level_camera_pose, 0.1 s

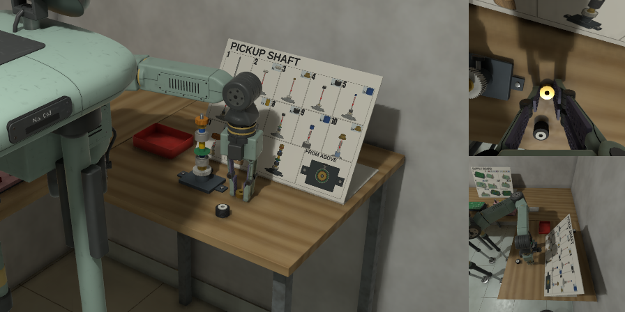R 28 932 1533, 1 100 0, 94 -1 -35, 24. Base. Camera 953, 1 48 88, 100 -1 0
R507733633501600500594499465024 B500500500

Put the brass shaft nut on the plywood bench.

R507733633501600500594499465036
